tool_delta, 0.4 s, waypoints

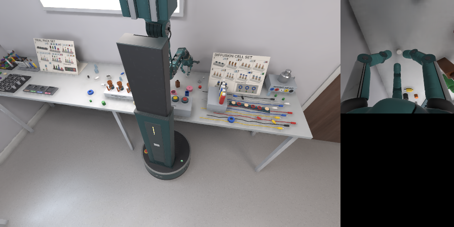R 122 937 1210, 0 100 0, -74 0 -68, 30, tips 0 -23 153, 20 12 153, -20 12 152. Base. Camera 986, -3 79 62, 100 3 0

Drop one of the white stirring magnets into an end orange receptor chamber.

R503503521500499500501t500500500i500500500m500500500 B500500500
